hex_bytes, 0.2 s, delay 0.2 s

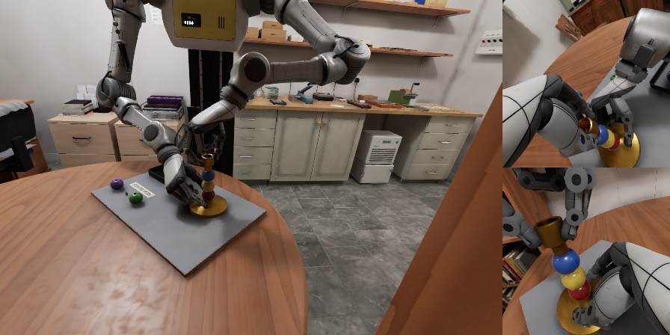R -103 349 528, 75 66 -4, -8 3 -100, 27, tips 14 20 134, 17 80 136, 7 47 79, -11 44 70. L -98 232 529, 2 100 0, 87 -1 50, 21, tips 15 -29 134, 26 -65 135, 7 -69 134, -11 -44 65. Base. Camera 392, 3 43 90, 100 -6 0

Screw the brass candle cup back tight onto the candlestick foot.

800800800800800800C048008008008008008008008008008008008007FD7FD8038077FDCCEF018008008008008008008008008008007FC7F2800800800
